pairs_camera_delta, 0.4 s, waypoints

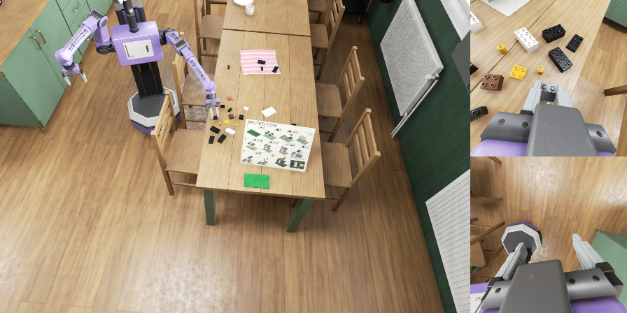R -1054 -502 2037, -4 55 84, -96 22 -19, 94. L -141 -282 2138, 16 96 22, -96 20 -18, 31. Base. Camera 2431, 4 -55 -84

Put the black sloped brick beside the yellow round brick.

R: position x=+1 y=+0 z=+0 | L: position x=-1 y=+11 z=+17 rotation rx=-0.2 ry=-0.1 rz=-0.3 grip=-31 | base forward=+0 left=+0 turn_left=+0.0
